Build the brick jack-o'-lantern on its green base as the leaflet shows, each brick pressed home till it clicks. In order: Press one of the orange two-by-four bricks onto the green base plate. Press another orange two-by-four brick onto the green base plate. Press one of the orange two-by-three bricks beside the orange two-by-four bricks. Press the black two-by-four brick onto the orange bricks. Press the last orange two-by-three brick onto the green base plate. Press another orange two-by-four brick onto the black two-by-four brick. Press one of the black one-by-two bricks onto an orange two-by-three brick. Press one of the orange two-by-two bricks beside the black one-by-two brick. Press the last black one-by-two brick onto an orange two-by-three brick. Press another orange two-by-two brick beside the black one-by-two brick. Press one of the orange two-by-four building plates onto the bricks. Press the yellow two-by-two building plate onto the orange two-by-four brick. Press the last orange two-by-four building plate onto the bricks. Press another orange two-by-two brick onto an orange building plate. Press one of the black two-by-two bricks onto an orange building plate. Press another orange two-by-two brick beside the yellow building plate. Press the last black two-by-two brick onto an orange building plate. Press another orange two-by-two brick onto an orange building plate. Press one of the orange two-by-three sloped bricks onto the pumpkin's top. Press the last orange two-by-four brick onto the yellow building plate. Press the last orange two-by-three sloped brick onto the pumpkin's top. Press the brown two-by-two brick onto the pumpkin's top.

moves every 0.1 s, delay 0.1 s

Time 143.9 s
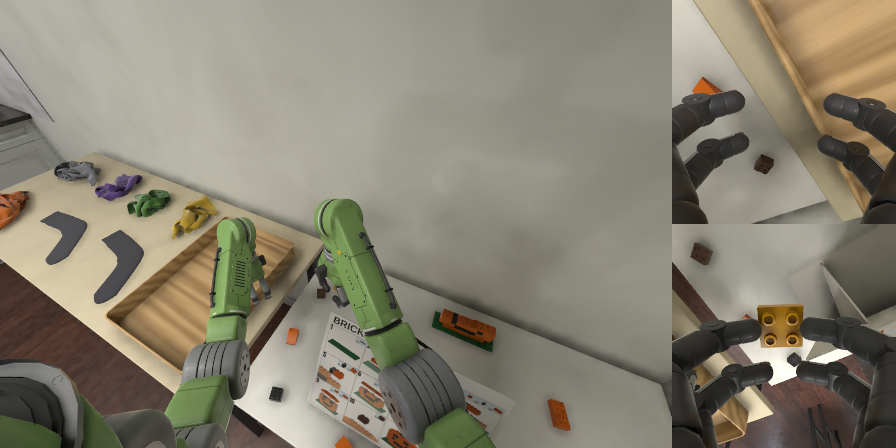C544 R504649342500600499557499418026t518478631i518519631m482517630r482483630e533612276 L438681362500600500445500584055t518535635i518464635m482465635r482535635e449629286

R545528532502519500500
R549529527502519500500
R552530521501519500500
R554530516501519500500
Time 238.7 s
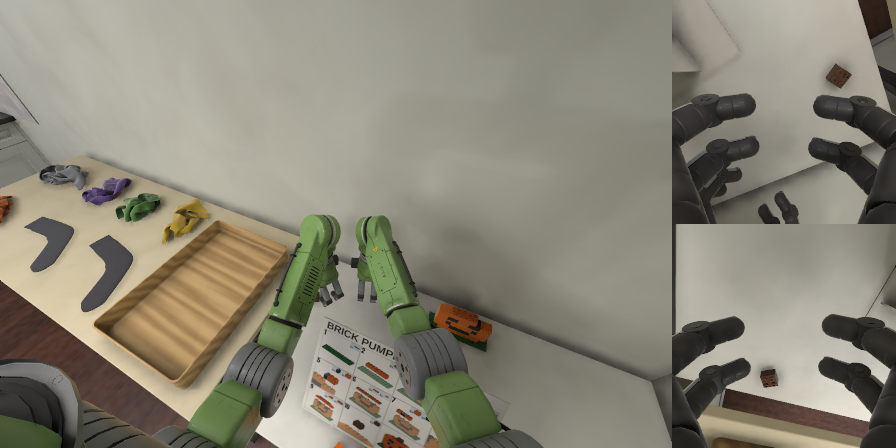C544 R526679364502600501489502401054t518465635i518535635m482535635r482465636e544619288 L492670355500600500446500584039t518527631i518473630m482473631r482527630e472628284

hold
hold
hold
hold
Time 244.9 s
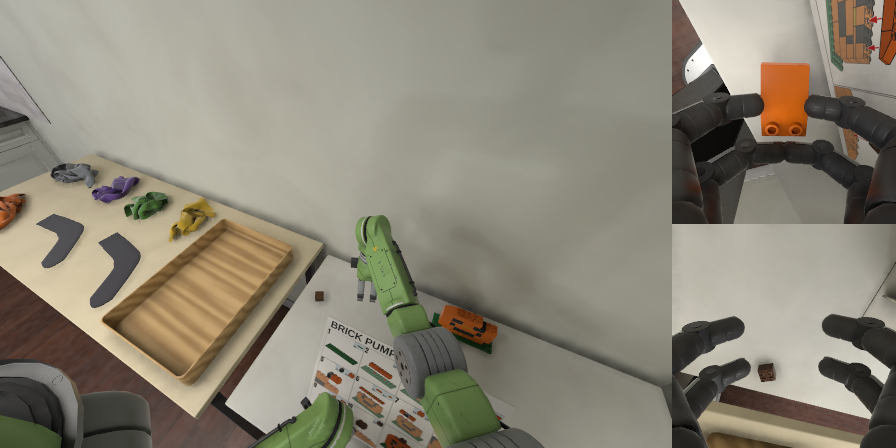C544 R525679365501600501489501401054t518465635i518535635m482535635r482465636e540618288 L496707273501600499573500569026t519520631i518479631m482495625r482507626e433639228

L448490534501496502500
L451506532501496501500
L456522529500496501500
L468532521501497502500
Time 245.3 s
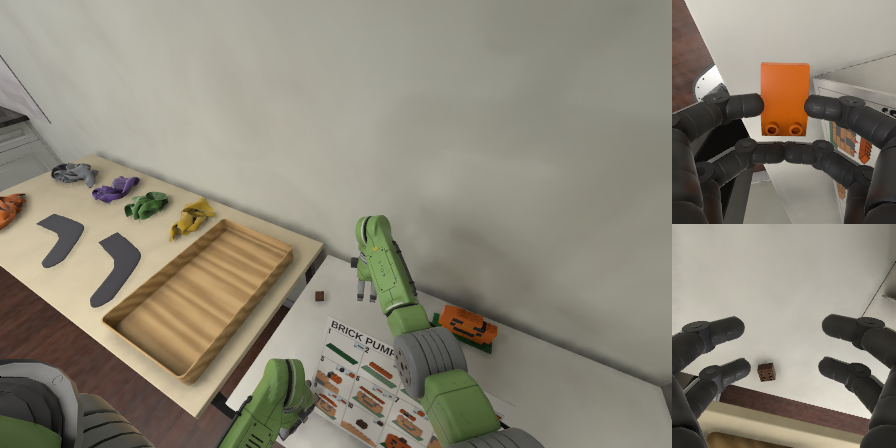C544 R525679365501600501489501401054t518465635i518535635m482535635r482465636e540618289 L474704287501600499568499573026t519520631i518479631m482495625r482507626e443637217

L480533512
L491525504
L497515501
L500509499
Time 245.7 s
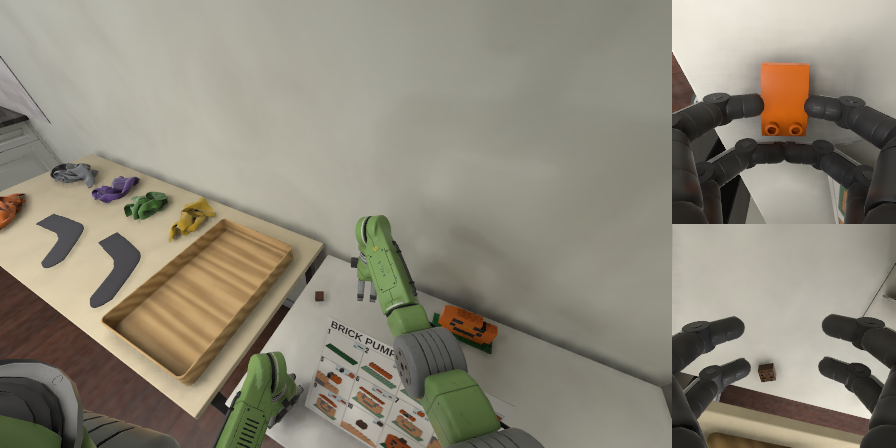C544 R525679365501600501489501401054t518465635i518535635m482535635r482465636e540618288 L465717293500600499566500575026t519520631i518479631m482495625r482507626e450640219

L501506499
L501503499500500500500
hold
hold
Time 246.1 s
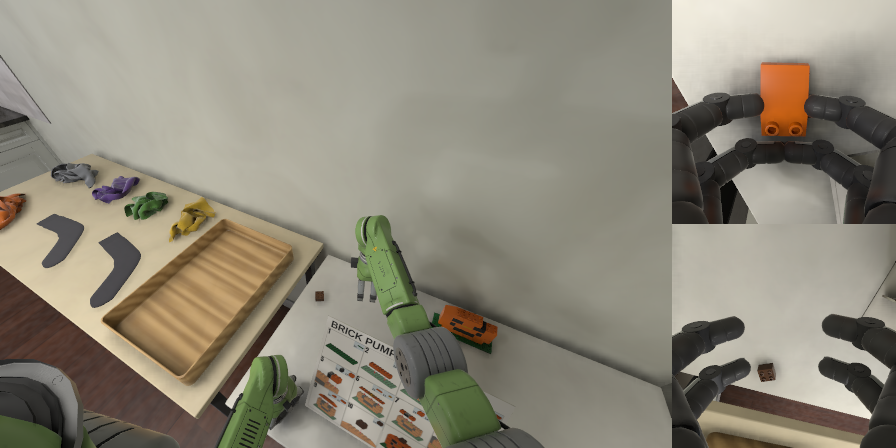C544 R525679365501600501489501401054t518465635i518535635m482535635r482465636e540618288 L465720294500600500566500575026t519520631i518479631m482495625r482507626e449640220

Lt500492497i500513495m500504498r500496498
L500500499t500500499i500501500m500501500r500499500
Lt500501500i500499500m500499500r500501500
Lt500502500i500499500m500498500r500502500
Lt500502500i500498500m500498500r500502500
Lt500502500i500498500m500497500r500503500
Lt500507500i500492499m500486502r500513502
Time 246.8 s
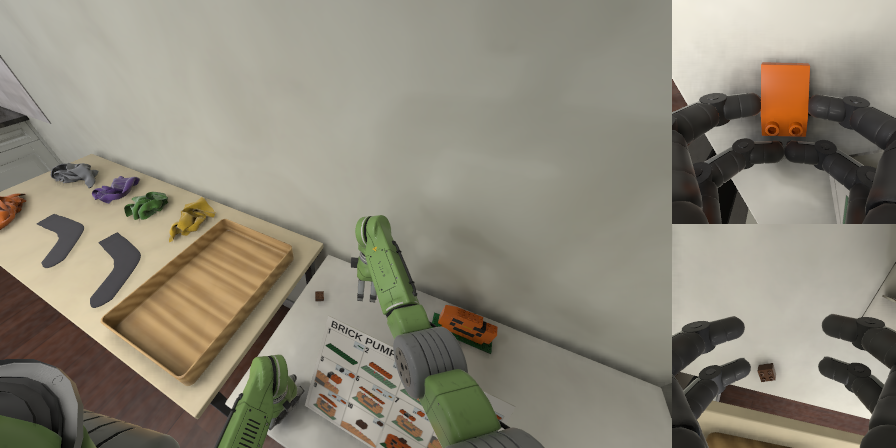C544 R525679365501600501489501401054t518465635i518535635m482535635r482465636e540618288 L464720294500600500566500575031t519523631i518477631m482493626r482509626e449640220

Lt500510500i500487504m500479504r500520503
Lt500512506i500487509m500476509r500523509
Lt500507504i500491507
Li500498502m500490505
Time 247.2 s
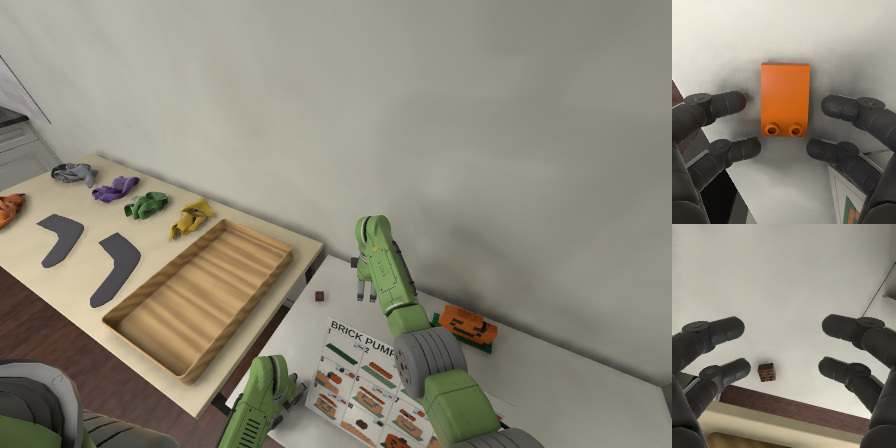C544 R525679365501600501489501401054t518465635i518535635m482535635r482465636e540618288 L465720294500600500566500575055t519535634i518464636m482472632r482529632e450640220

Lr500504501
Li500499499r500502500
hold
hold
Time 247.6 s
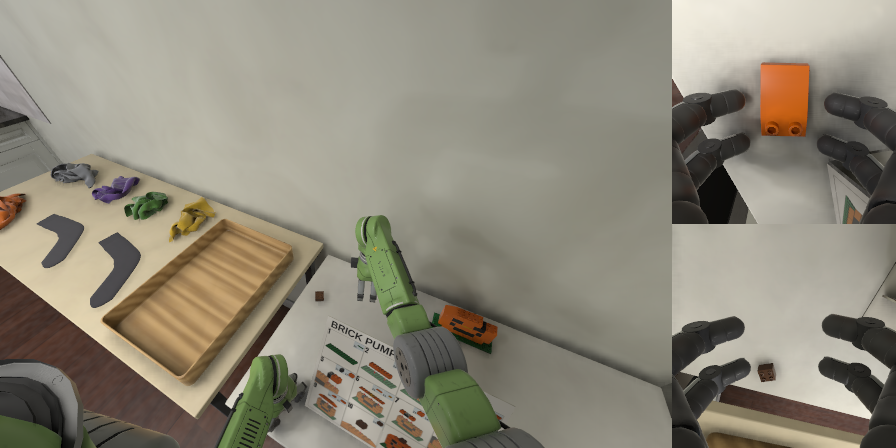C544 R525679365501600501489501401054t518465635i518535635m482535635r482465636e540618288 L465720294500600500566500575056t519536635i518464636m482465635r482535635e450640220

L500499499
L500492499
L500481499
L500479500500490500500i500501499
L498486502500472500500
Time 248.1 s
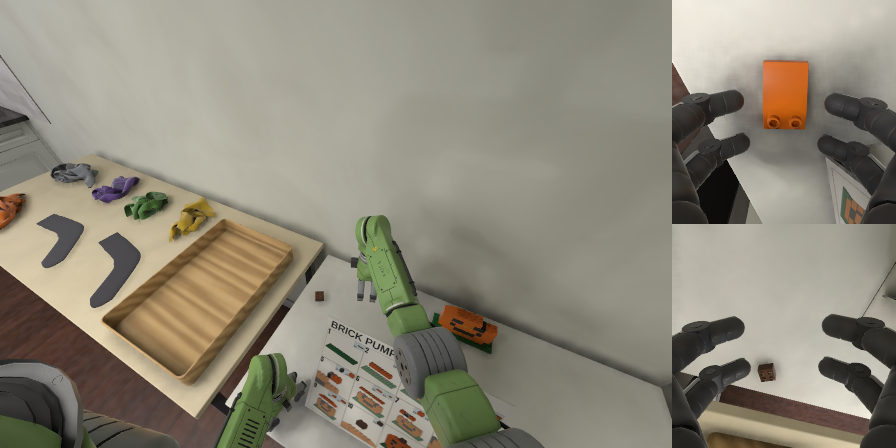C544 R525679365501600501489501401054t518465635i518535635m482535635r482465636e540618288 L464716293500600500566500575057t519536635i518463636m482465635r482535635e449640219

L497493502500460500500
L497495502500456500500
L497496503500456500500
L497497503500456500500
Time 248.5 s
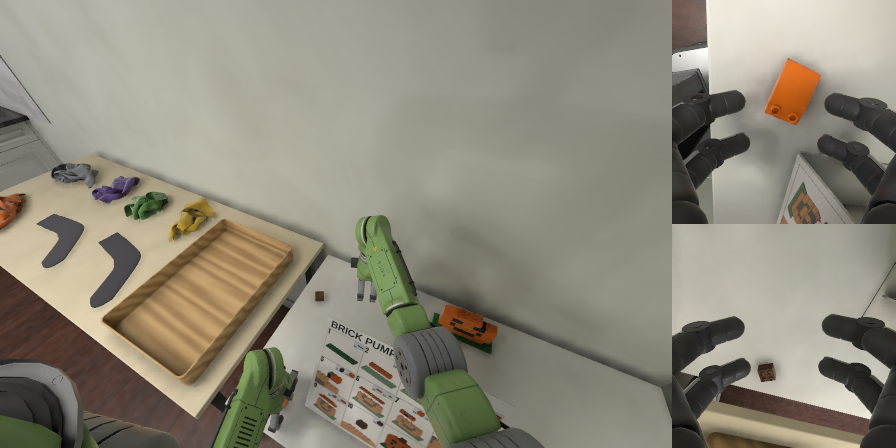C544 R525679365501600501489501401054t518465635i518535635m482535635r482465636e540618288 L463712294500600500522500598055t519536635i518465635m482465635r482535635e450640219

L497499502500456500500
L496499502500456500500
L496499503500456500500
L497499503500456501500
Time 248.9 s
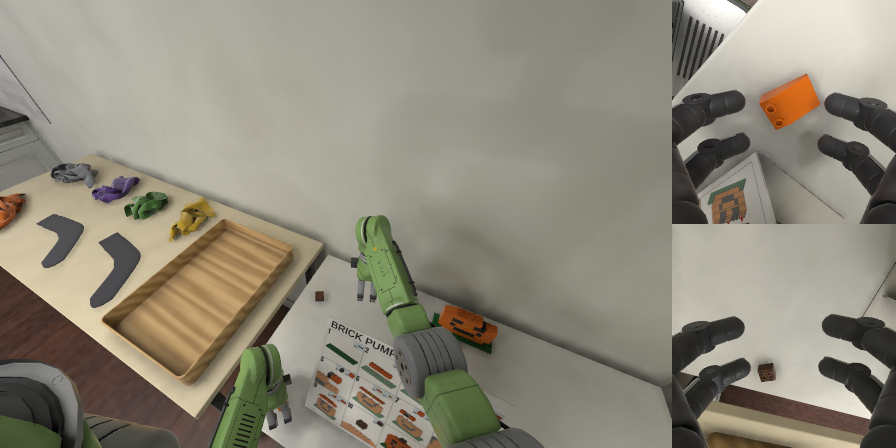C544 R525679365501600501489501401054t518465635i518535635m482535635r482465636e540618288 L462711296501600500458500591055t519536635i518465635m482465635r482535635e451641219

L497500502500456501500
L497499503500456500500
L497500502500456500500
L497500502500456500500
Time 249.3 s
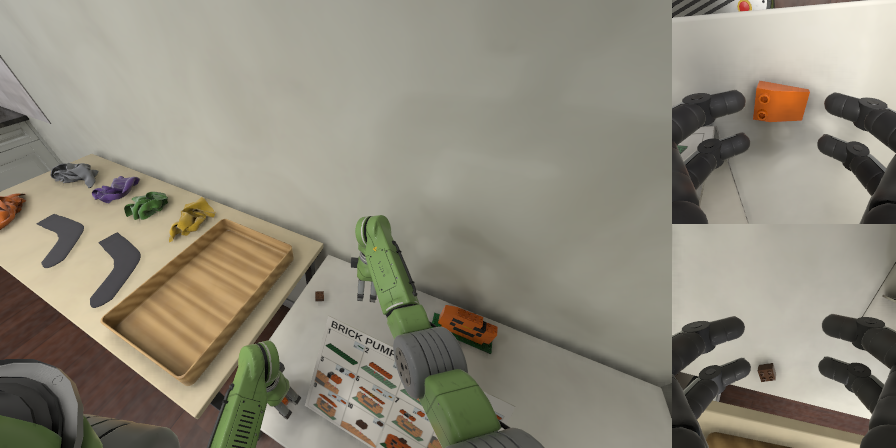C544 R525679365501600501489501401054t518465635i518535635m482535635r482465636e540618288 L460711297500600500411500546055t519536635i518465635m482465635r482535635e452642221

L496500503500455500500
L496500502500456500500
L497500502500456500500
L497500502500456500500
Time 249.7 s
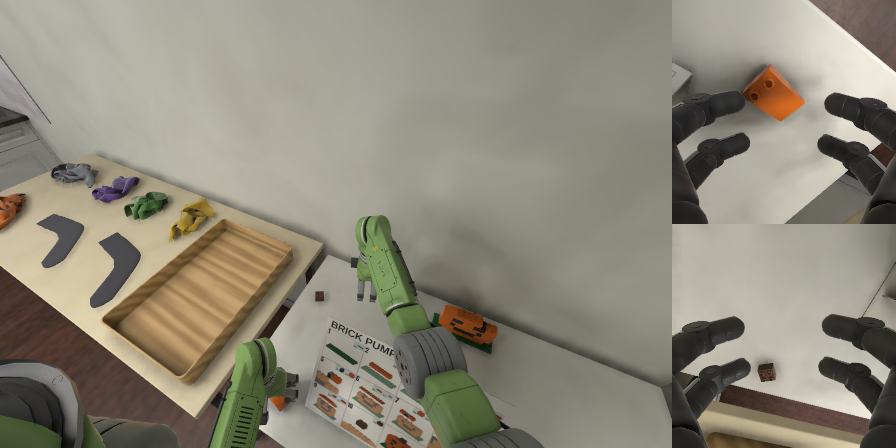C544 R525679365501600501489501401054t518465635i518535635m482535635r482465636e540618288 L458711299500600500401500483055t519536635i518465635m482465635r482535635e453643222

L497500502500460501500
L498500502500467501500
L499500501500477500500
hold
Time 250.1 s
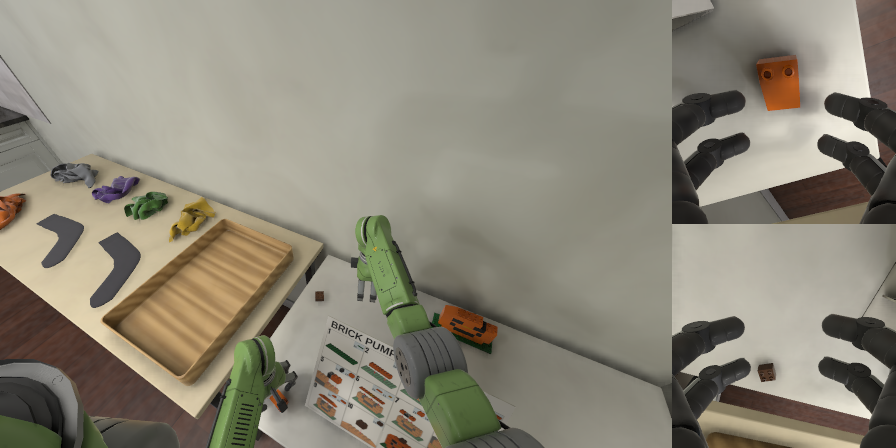C544 R525679365501600501489501401054t518465635i518535635m482535635r482465636e540618288 L457712300500600500427500431055t519536635i518465635m482465635r482535635e453644223

L500499499501498500500
hold
hold
L501515499500501500500t500494496i500505496m500505496r500494496
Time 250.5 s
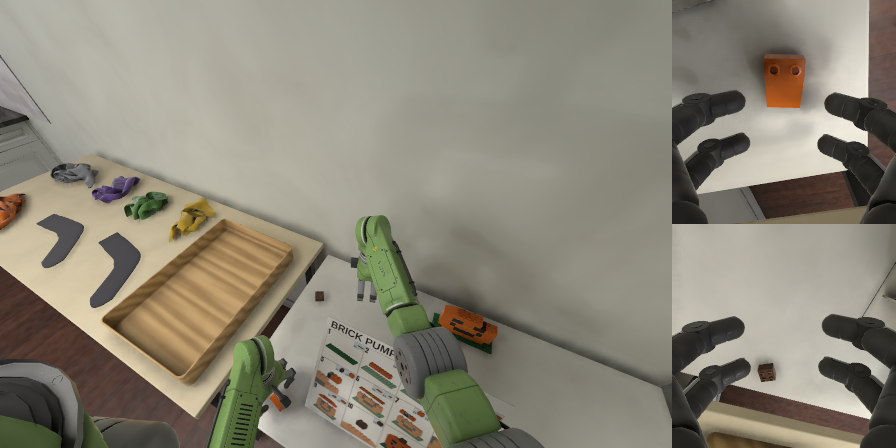C544 R525679365501600501489501401054t518465635i518535635m482535635r482465636e540618288 L457711300500600500434500425055t519536635i518465635m482465635r482535635e454644223

L502527499500502500500t500489496i500511496m500511496r500489496
L501523499t500489496i500511496m500511496r500488496
L501510499i500509498m500509498r500491498
Li500510499m500510499r500490499
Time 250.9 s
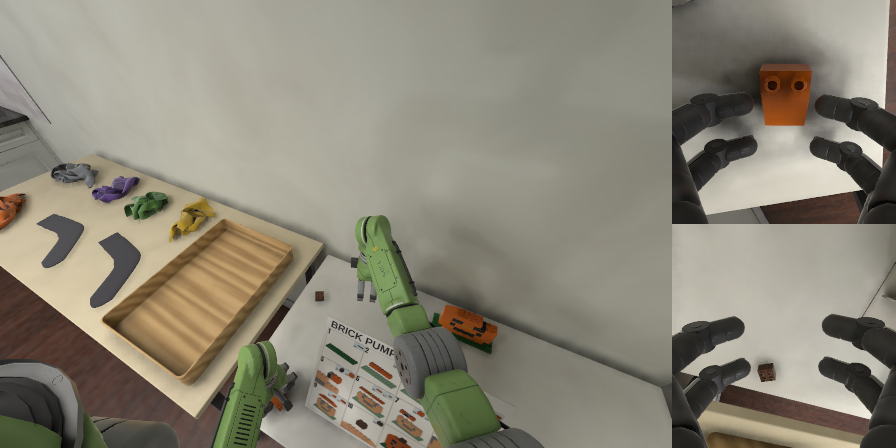C544 R525679365501600501489501401054t518465635i518535635m482535635r482465636e540618288 L457719300500600500433500426038t519527631i518473632m482474631r482527631e453645224

L500500499t500497500i500512499m500512500r500488500
Lt500492500i500505500m500505500r500495500
L500499499t500501500i500499499m500505500r500495500
L501494499t500498498i500506497m500503498r500497498
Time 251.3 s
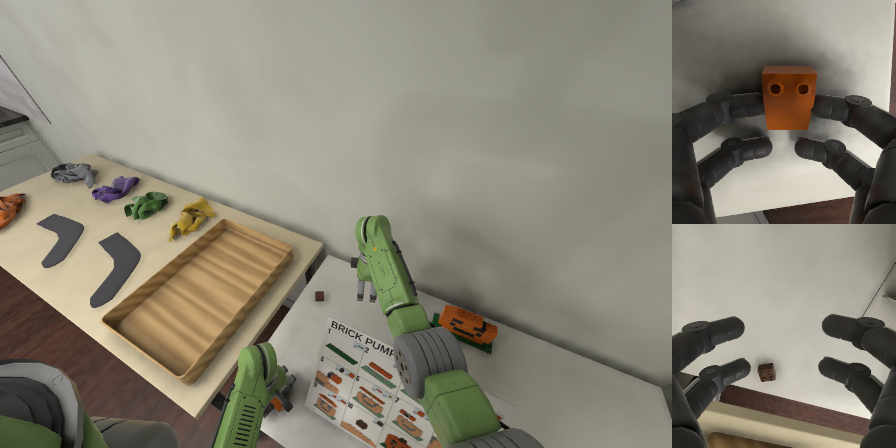C544 R525679365501600501489501401054t518465635i518535635m482535635r482465636e540618288 L457720300500600500433500426028t519524631i518481632m482485631r482515631e453645224

L501486503500503500500t500494496i500517492m500511494r500489494
L504473525500520500500t500487493i500523487m500517488r500483488
L507463546500538501500t500485493i500522487m500516489r500484489
L508462554500544501500t500482492i500524487m500513494r500487493
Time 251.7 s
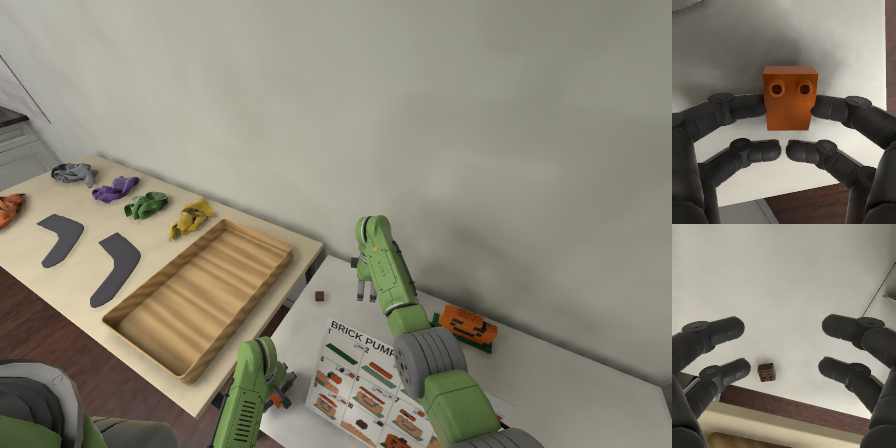C544 R525679365501600501489501401054t518465635i518535635m482535635r482465636e540618289 L458714304500600500424500435026t519524630i518482630m482493625r482507626e454645227

L508466552499543500500
L508470550499541500500i500525486
L508471549500541500500i500526485m500512493
L507473548500541500500t500485492i500525485m500511493
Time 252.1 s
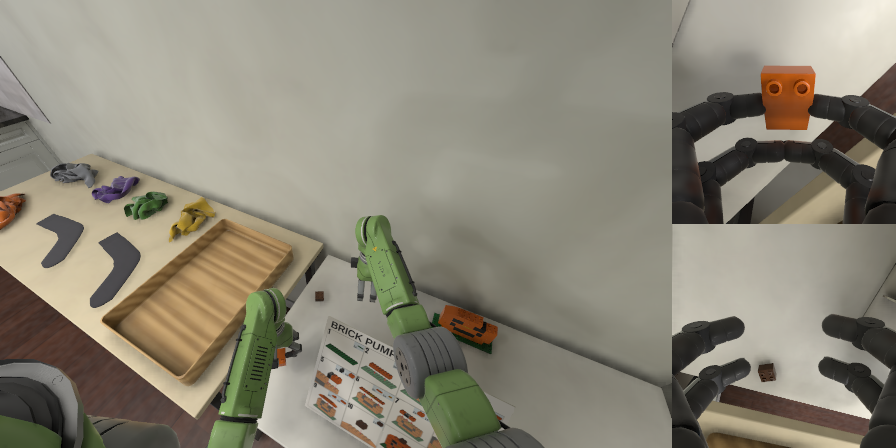C544 R525679364501600501489501401054t518465635i518535635m482535635r482465636e540618288 L461700326500600500400500492025t519522631i518481632m482495626r482506627e455644249

L507474548500540500500i500524487m500510494r500489494
L507476548500540500500t499486493i500523487m500509494r500490494
L507477548501541500500
L507479548501541500500m500509495
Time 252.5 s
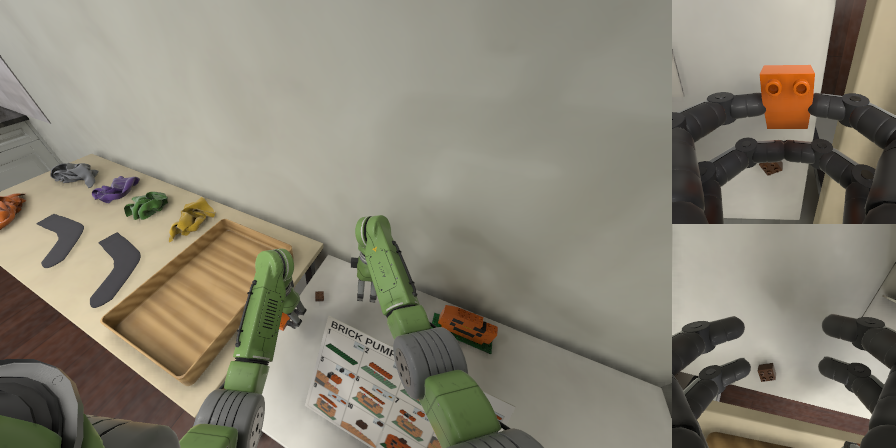C544 R525679364501600501489501401054t518465635i518535635m482535635r482465636e540618288 L464689348500600499413500549026t519522631i518481632m482495627r482506627e457637271

L507481547501540500500
L506485540501534500500t501487494i500522488m500508495
L505490530501526500500r500491495
L503494516501515500500
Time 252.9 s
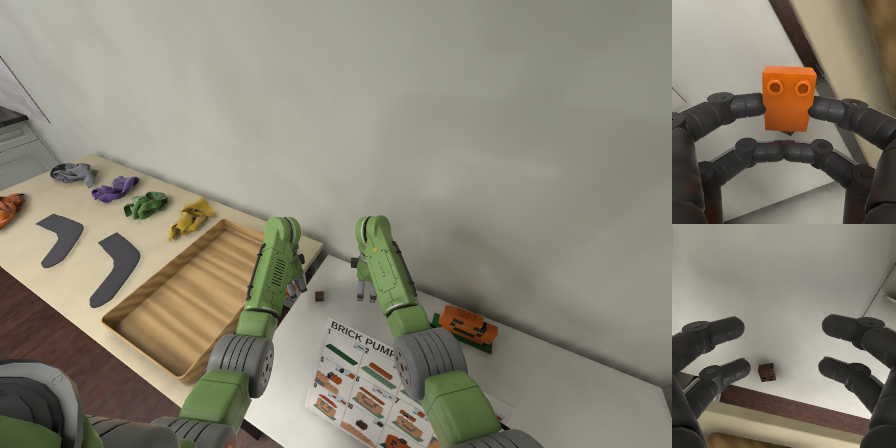C544 R525679364501600501489501401054t518465635i518535635m482535635r482465636e540618287 L466682367500600499453501588026t518522631i518481632m482495627r482506627e459627290

hold
hold
Li500521489m500507496r500492495
hold
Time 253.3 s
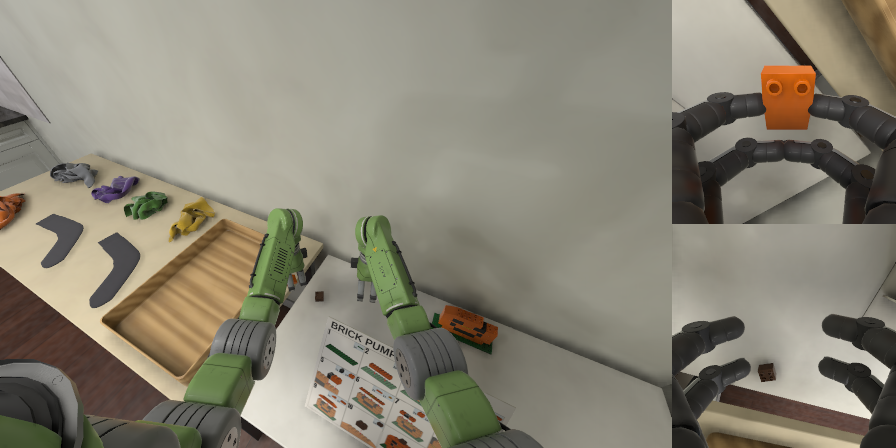C544 R525679364501600501489501401054t518465635i518535635m482535635r482465636e540619287 L467680371500600500465500594026t519523631i518481632m482495627r482506627e460624294

hold
B500499498
B501497490
Lt500488494 B501494479
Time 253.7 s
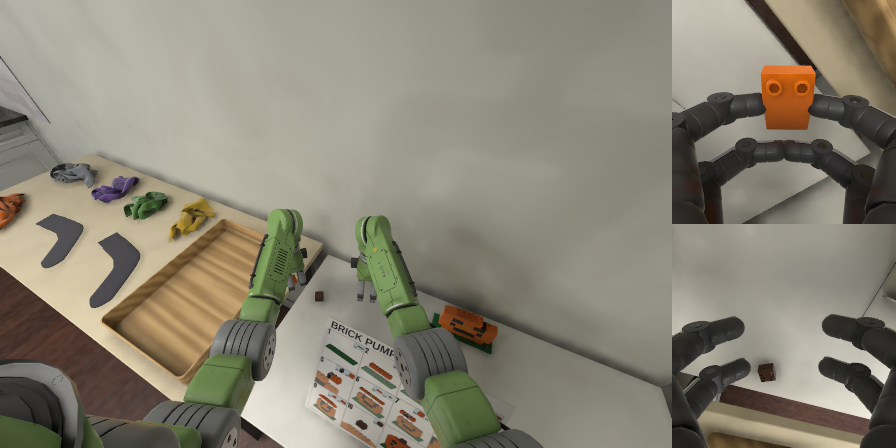C544 R525679364501600501489501401054t518465635i518535635m482535635r482465636e541618287 L467681371500600500465500594026t519523631i518481632m482495627r482506627e460624294

L502499499 B502491468
B503488458
B503485448
B503483439
